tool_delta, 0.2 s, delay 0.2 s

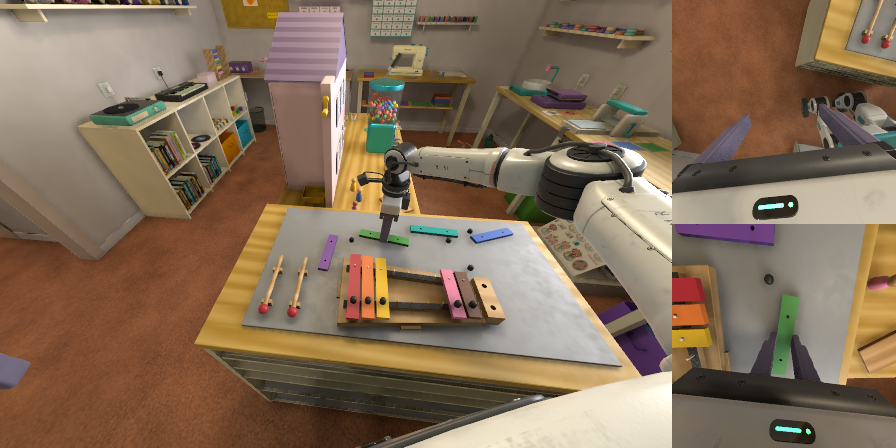R 151 510 480, 0 100 0, 27 0 96, 27. L -415 278 44, 0 100 0, 97 0 24, 128. Base. Head -14 44. Camera 537, 0 69 72, 100 0 0

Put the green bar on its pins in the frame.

R500500489500500501473
